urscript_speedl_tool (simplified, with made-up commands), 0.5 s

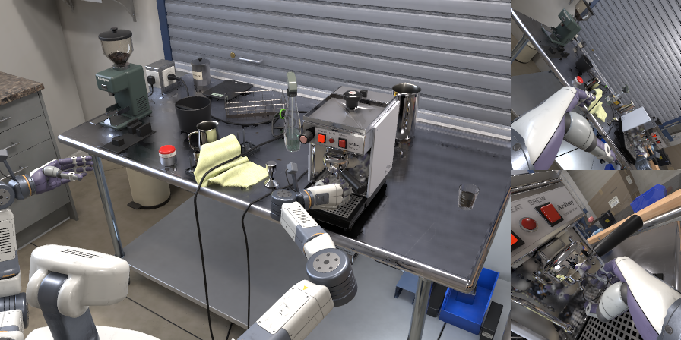R 207 796 1220, 34 25 91, 94 -8 -33, 33, tips 15 19 124, 21 68 125, 4 67 125, -13 68 121, -28 90 109. L -510 672 1147, 100 3 9, 9 -12 -99, 96, tips 15 12 123, 21 -106 124, 4 -106 125, -13 -107 122, -28 -104 102. Base. Camera 902, -2 52 85, 100 4 0

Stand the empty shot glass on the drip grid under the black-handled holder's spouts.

right: speedl(in_tool([0.003, 0.002, 0.018, 0.00, 0.00, 0.00]), a=5)
right: rq_move(205)
right: set_thumb([-0.002, -0.019, 0.003])
right: set_index([0.000, 0.008, 0.001])
right: set_middle([-0.001, 0.006, 0.002])
right: set_ring([0.000, 0.000, 0.000])
right: set_little([0.000, 0.000, 0.000])
left: speedl(in_tool([0.000, 0.000, 0.000, 0.00, 0.00, 0.00]), a=5)
left: rq_move(0)
left: set_thumb([0.000, 0.000, 0.000])
left: set_index([0.000, 0.000, 0.000])
left: set_middle([0.000, 0.000, 0.000])
left: set_ring([0.000, 0.000, 0.000])
left: set_little([0.000, 0.000, 0.000])
set_base([0.000, 0.000, 0.000])
